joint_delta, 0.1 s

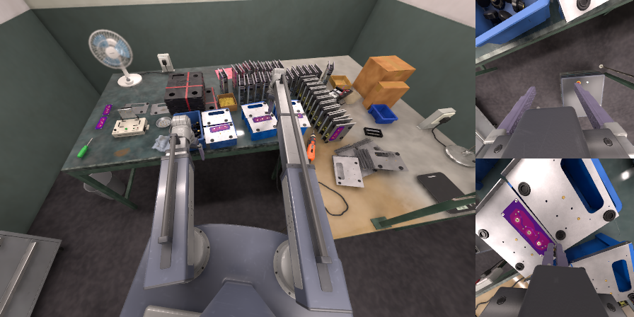R joints -4 221 234 1 -92 -64, 896 -109 934, -4 2 -100, 93 -37 -4, 5. L joints 15 11 38 0 -90 -15, 484 287 934, 0 0 -100, 0 -100 0, 80. Torso joints 683. Camera 32 8 1623, 56 6 -83, 11 -99 0

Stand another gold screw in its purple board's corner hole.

R500500500500500500495 T496
